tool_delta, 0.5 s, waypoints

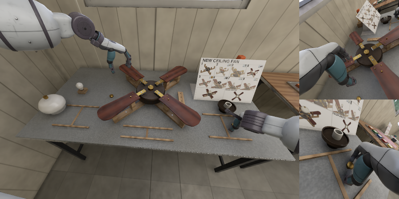R 537 620 326, 4 100 3, 81 -5 58, 18, tips 24 31 133, 25 84 135, 8 55 93. L -169 343 560, 0 100 0, -76 0 -65, 78, tips 21 -9 153, 30 -107 155, 6 -108 154. Base. Camera 619, 0 75 67, 100 0 0

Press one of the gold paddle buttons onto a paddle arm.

R499501501500500500495t500502500i501495499m500500501 L500499500502500501499t500500500i500501500m500500500 B500500500
